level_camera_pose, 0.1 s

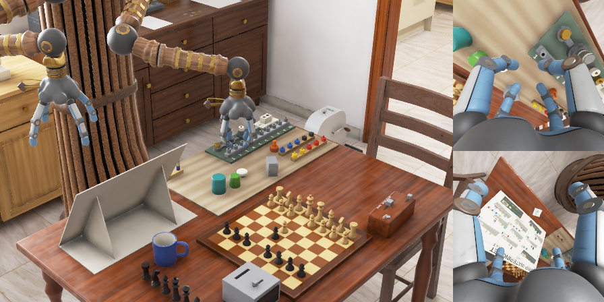R -509 953 1826, 0 100 0, 70 0 72, 195, tips 0 -110 179, 109 0 179, 0 109 179, -109 0 179. L 34 1175 2159, 0 100 1, -70 0 71, 61, tips 0 40 179, 41 0 179, 0 -41 179, -40 0 179. Base. Camera 2042, 0 49 87, 100 1 0
R373738707500600500570500572195t500500500i500500500m500500500r500500500 L508794790500600501430500571061t500500500i500500500m500500500r500500500 B500500500

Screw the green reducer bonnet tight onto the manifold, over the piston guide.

L507794777500600500418500557062
